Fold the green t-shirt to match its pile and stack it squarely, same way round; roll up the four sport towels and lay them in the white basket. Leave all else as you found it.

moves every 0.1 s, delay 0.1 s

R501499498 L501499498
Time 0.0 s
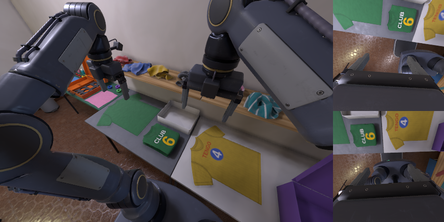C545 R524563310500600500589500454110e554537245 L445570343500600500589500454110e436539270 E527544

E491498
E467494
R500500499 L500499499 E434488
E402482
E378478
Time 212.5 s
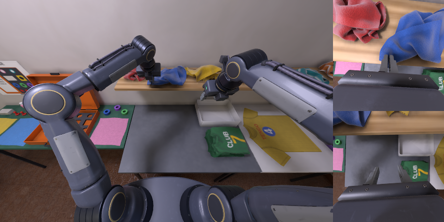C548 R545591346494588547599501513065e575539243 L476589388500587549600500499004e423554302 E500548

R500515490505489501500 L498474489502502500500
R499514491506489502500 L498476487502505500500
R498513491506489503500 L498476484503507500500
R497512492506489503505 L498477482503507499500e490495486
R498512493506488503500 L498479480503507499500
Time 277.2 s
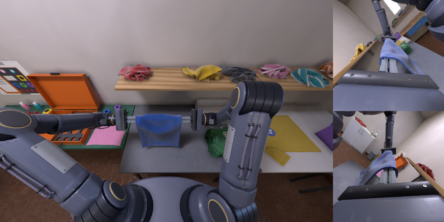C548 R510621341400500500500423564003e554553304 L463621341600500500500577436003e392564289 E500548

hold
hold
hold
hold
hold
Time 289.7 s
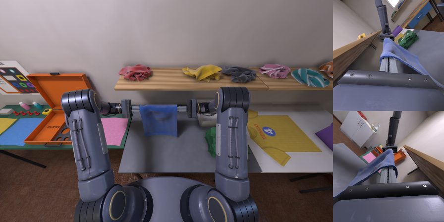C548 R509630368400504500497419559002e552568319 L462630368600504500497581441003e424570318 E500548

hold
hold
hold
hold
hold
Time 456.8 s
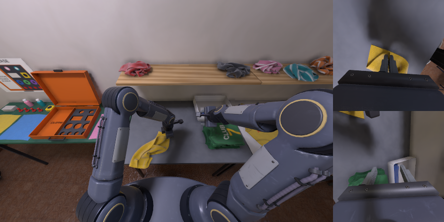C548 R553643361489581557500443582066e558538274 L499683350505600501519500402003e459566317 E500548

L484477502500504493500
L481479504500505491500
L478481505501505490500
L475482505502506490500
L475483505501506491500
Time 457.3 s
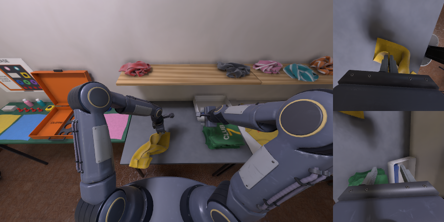C548 R553643361489581557500443582066e558538274 L490672352521598501510499401003e439560313 E500548

L473486506501506491500
L473489506501506490500
L473493506501505490500
L474497506501503491500
L474501506501502491500
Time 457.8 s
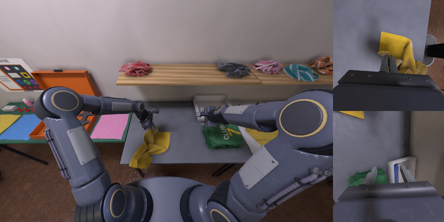C548 R553643361489581557500443582066e558538274 L474666356539592500500500400003e413563308 E500548

L474504507500501491500
L473508507500500492500
L473511506500500492500
L474512506500500492500
L475513506500500491500
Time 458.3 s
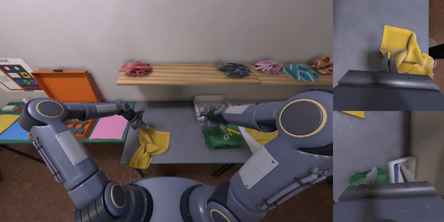C548 R553643361489581557500443582066e558538274 L461670360552585500499500400003e400571306 E500548

L478514506501500492500
L479515505501500492500
L481517504500500493500
L482519504500500493500
L484522503500500494500
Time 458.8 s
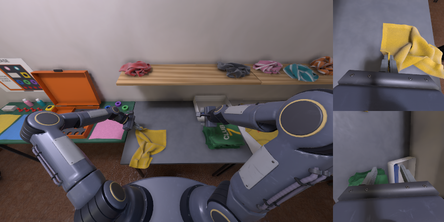C548 R554643361489581557500443582066e558538274 L448680363565576500500500400003e387588305 E500548

L486523503500500495500
L490521502500500496500
L493516501500500496500
hold
L499501499
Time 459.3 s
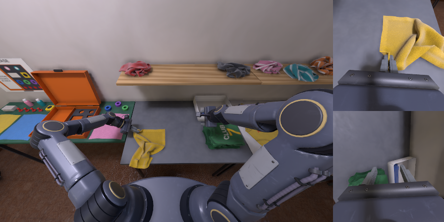C548 R554643361489581557500443582066e558538274 L443690365571570500500500400003e383599306 E500548

hold
hold
hold
hold
L501499500
L502499500
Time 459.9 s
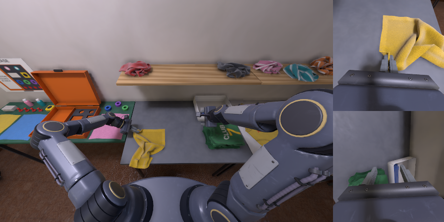C548 R554643361489581557500443582066e558538274 L443690365571570500500500400003e383600306 E500548

hold
hold
hold
hold
L500499499500500500524
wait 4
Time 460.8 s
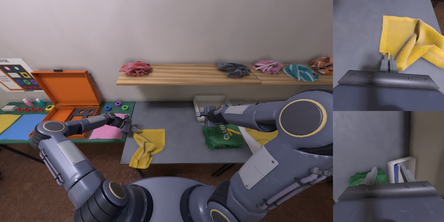C548 R554643361489581557500443582066e558538274 L443690365571570500500500400016e383600306 E500548

hold
hold
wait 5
R492503500498499502497 L498499500
R482508501495497504500 L495499501
R473513502491496505500 L491500503
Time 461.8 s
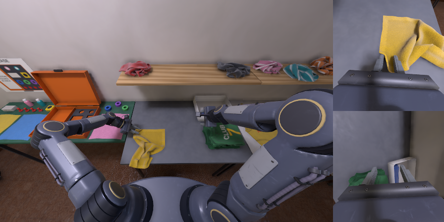C548 R551644361487582555500444583066e557538277 L442689365571570500500500400027e382600306 E500548

R466517503489495507500 L489501504501499499503
R464519503488494508500 L488500504
R467519502489494509484 L489499503
R470518503489495509500e488514530 L490499503500499500500
R473518503489496510494e489516530 L491500503
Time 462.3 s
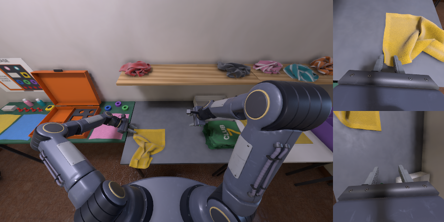C548 R535653363472589537498461592050e551542289 L437690367572570501501501400030e382602305 E500548

R474518503489497511500 L491499502500500499500
R477518504490498511497 L492498502
R479518504490498512500 L493498502
R480518504490499512496 L493498502
R481518504491499512500 L493497501
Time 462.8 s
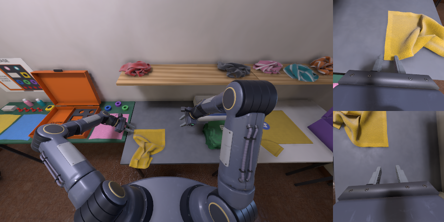C548 R521664366453587517498480598041e548552305 L432690369572569501501501400030e381604305 E500548

R480519503490498512496 L493497501500500499500
R479520502490498512500 L494496501
R478521501491499511500 L495496500
R476523500494500510500e498531523 L495493497
R475524500497500509497e497529520 L496491494
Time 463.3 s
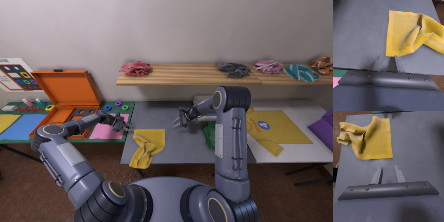C548 R508676368434575500498499600033e550570321 L428688370573568501501500400030e380604303 E500548

R478521500499500507500 L498490493
R484516500500500505500 L500491494
R492508499501500503500 L500494496
R498502499
hold
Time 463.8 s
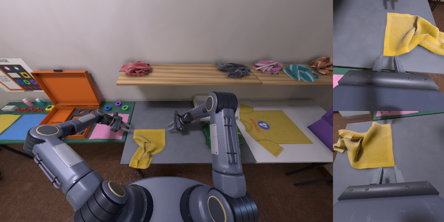C548 R499685368427568499498500600030e550579326 L427685367573568501501500400030e379601301 E500548

L501499499
L502499499
R498500499 L504500498
R495502499 L507501498
R491504499500499500500 L511503497500499500500
R490505498 L514505496
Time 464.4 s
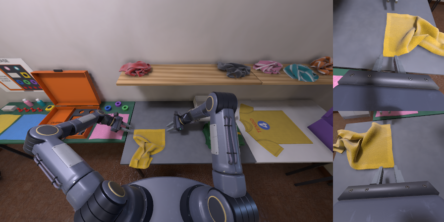C548 R497685368427568499498500600030e548580327 L429685367573568501502500400030e379601302 E500548

R490506498 L513507497500499500500
R491508499 L512508498
R492510499 L510509499
R493510499 L508510499
R495509499 L506509499
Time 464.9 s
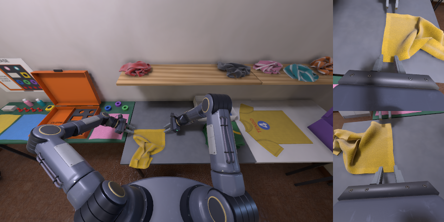C548 R492690368427568498497500600030e546583328 L434689366573568502503500400030e380602303 E500548

R497508499 L505507499
hold
L501501499
hold
hold
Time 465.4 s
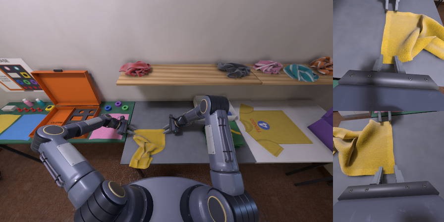C548 R490693368427568498497500600030e546586330 L436693366573568502503500400030e380605304 E500548

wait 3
R501500499
R501502499 L501500499
R501502499 L501501499
R501502499 L500502499
L500502499
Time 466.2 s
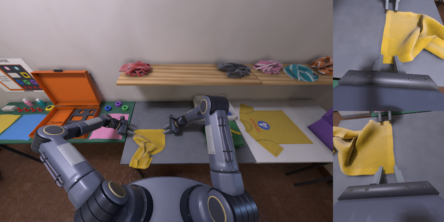C548 R491694368427568498497500600030e546586330 L436693366573568502503500400030e380605304 E500548

hold
hold
R500497499
R499496499
R497497499
R495499499
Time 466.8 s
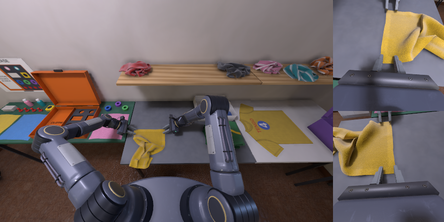C548 R490693368427568498498500600030e545586330 L436693366573568502503500400030e380605304 E500548

R496502499
R499504499
hold
hold
hold
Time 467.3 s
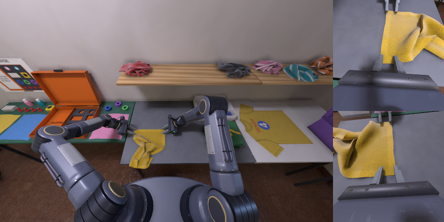C548 R489694368427568498497500600030e545587330 L436694366573568502503500400030e380605304 E500548

hold
hold
R501502499
hold
L501502499
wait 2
R500502499500499499496 L500502499500500500496
hold
L500501499
hold
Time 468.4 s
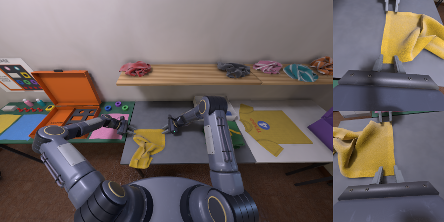C548 R489694368427568497497500600030e545587330 L436694366574567502503500400030e380606304 E500548

L501502499
L501502499500500501497
hold
hold
R501502499500501500495 L500502499500500501497
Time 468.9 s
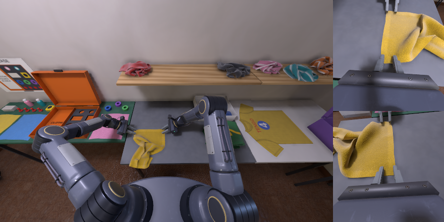C548 R488694368427568497496500600026e545587330 L436694366574568502502500400024e380606304 E500548

hold
hold
hold
R501502499500500499496 L500502500500499500496
hold
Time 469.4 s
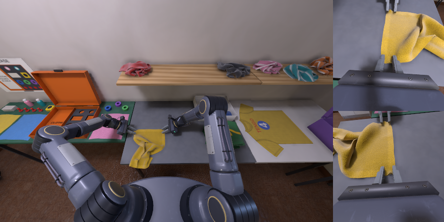C548 R488694368427568498497500600022e545587330 L436694366573568502502500400022e380606305 E500548

R501502500501500500497 L500501499500500501500
hold
R501502499500500499496 L501502500500500501495
hold
hold
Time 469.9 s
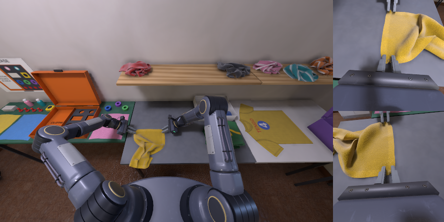C548 R488694368427568498497500600014e545587330 L436694366574568502503500400014e380606305 E500548

L500502499
R501501499500500500495 L500502499500500501496
hold
R501502499
hold
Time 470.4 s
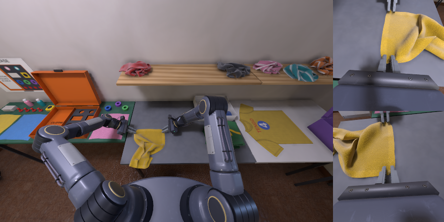C548 R488694368427568498497500600011e545587330 L436693366573568501502499400011e380605305 E500548

R501502499500500499496 L500502500501500500496
hold
L500502499500499501500
hold
R501502499500500500495 L500502500500500501495
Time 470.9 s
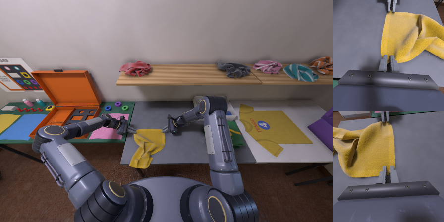C548 R488694368427568498497500600010e545587330 L436693366574568502503500400009e380605304 E500548

L500502499500500501495
hold
hold
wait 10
R502494498500500500500 L500494498501500499500
R502485496500500501500 L501485497501500498500
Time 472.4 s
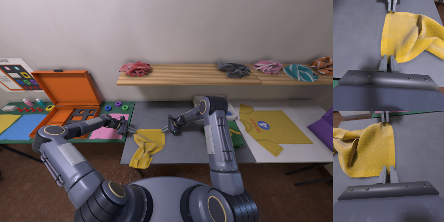C548 R488694368426568498497500600008e545586330 L436693366573568502503500400008e380605304 E500548

R502474494501500503500 L503474495501500497500
R504467491501500505500 L504467493500500495500
R506463490500501507500 L505464490500501493500
R507464488499500509500e516481489 L506464489500501492500
R508465487499500509500 L508464488501501491500
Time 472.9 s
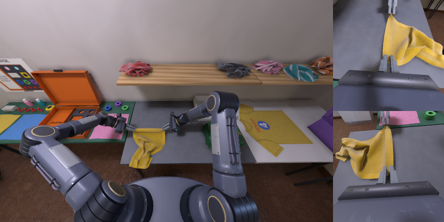C548 R490678364421561499498499600008e553575324 L438678363579561502502500400008e377597297 E500548

R510466487500500509500 L510465488501501491500
R510465486500500509500 L511465487500501491500
R511465486500500509500 L511465488500500491500
R511465487500500509500 L511465489500500491500
R512466489499501509500 L512465490500501491500
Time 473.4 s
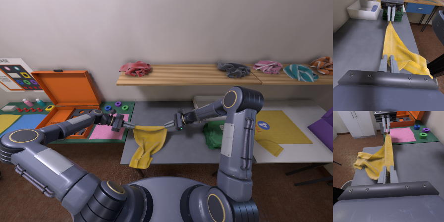C548 R495661358413549499498499600008e561567317 L442661357587549502502501400008e375592291 E500548

R512465491499500508500e512486484 L512465491500501492500
R512465492500500508500e510486484 L512465492500501492500
R513465491500500508500e511487483 L513464493500501492500
R514465492500500509500e512489483 L514465494500501491500
R514465493500500509500 L515465494500500491500
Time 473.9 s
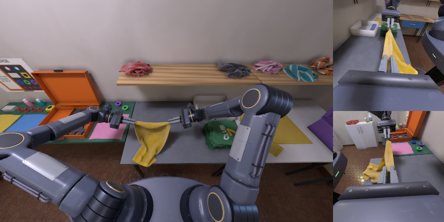C548 R501642353406535500500499600008e569559308 L448642353594535500500500400008e375586285 E500548

R514465494500500508500 L514465495500500492500
R515464495500500508500 L515464495501501492500
R515466496500500508500 L515465497500501492500
R515465498500500509500 L515465498500500492500
R515465499500500508500 L515465499500500492500
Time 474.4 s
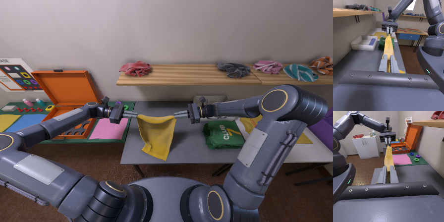C548 R509623350402521500500499600008e575553298 L456623351598520500500500400008e375583282 E500548

R515465500500500508500 L514465500500500492500
R514466499500500508500 L514466499500500492500
R511473499500500507500 L512473499500500493500
R509480500500500505500 L509480499500500495500
R505489500 L505489500
